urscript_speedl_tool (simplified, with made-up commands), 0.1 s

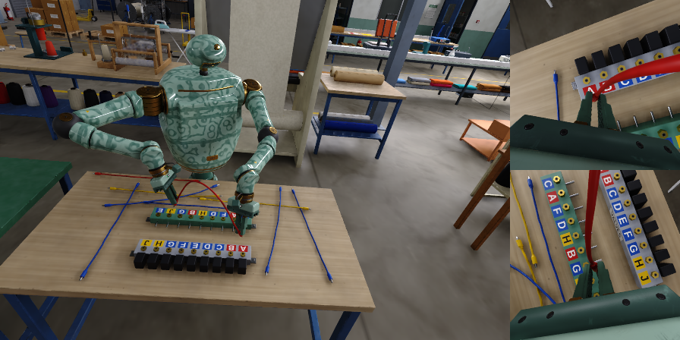R -258 727 822, 38 91 -16, -13 -12 -98, 11. L 13 755 706, -3 93 -35, -85 16 50, 12. Base. Camera 870, 5 56 83, 100 -9 0

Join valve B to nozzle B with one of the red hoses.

right: speedl(in_tool([0.054, -0.084, 0.142, 0.00, 0.73, 0.35]), a=5)
right: rq_move(255)
left: speedl(in_tool([0.107, 0.044, 0.065, -0.02, 0.66, -0.66]), a=5)
left: rq_move(255)
set_base([0.000, 0.000, 0.00])
